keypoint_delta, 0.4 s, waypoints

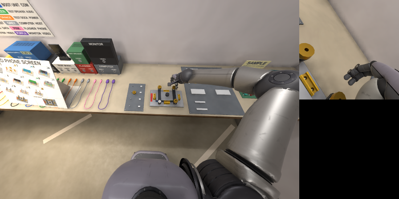R 164 532 454, 0 100 0, -11 0 99, 47, tips 0 7 103, 20 66 105, 5 66 105, -8 34 55. Base. Head 2 58. Camera 597, 0 85 53, 100 0 0

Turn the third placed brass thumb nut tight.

R494500521498500505499500496t518502501i500500500m500500500r500500500 B500500500
